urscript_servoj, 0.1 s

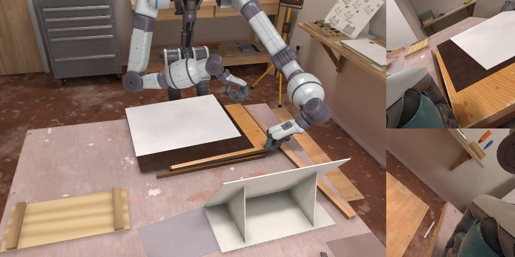R joints 27 18 -58 125 22 -70 -25, 352 178 795, 23 7 -97, 6 99 9, 0, tips 29 54 100, 28 47 148, 8 54 93. L joints 62 26 -34 61 84 -86 -72, 757 182 795, -14 -11 -98, -5 99 -10, 0, tips 30 -55 100, 28 -50 150, 8 -55 93. Torso joints 510. Base. Camera 1754 -423 1678, -79 20 -57, 24 97 2
servoj([0.4635, 0.3126, -1.0089, 2.1885, 0.3832, -1.2193, -0.4348]) # right
rq_move(255) # right
set_thumb([0.029, 0.054, 0.100]) # right
set_index([0.028, 0.047, 0.148]) # right
set_middle([0.008, 0.054, 0.093]) # right
servoj([1.0751, 0.4516, -0.5973, 1.0668, 1.4615, -1.5008, -1.2648]) # left
rq_move(255) # left
set_thumb([0.030, -0.055, 0.100]) # left
set_index([0.028, -0.050, 0.150]) # left
set_middle([0.008, -0.055, 0.093]) # left
set_torso([0.510])
set_base([0.000, 0.000, 0.0000])

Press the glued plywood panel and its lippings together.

servoj([0.4654, 0.3209, -1.0078, 2.1906, 0.3861, -1.2105, -0.4444]) # right
set_thumb([0.030, 0.055, 0.100]) # right
set_index([0.025, 0.062, 0.154]) # right
servoj([1.0710, 0.4552, -0.5969, 1.0713, 1.4609, -1.5023, -1.2591]) # left
set_index([0.028, -0.046, 0.147]) # left
set_base([0.000, 0.000, 0.0002])
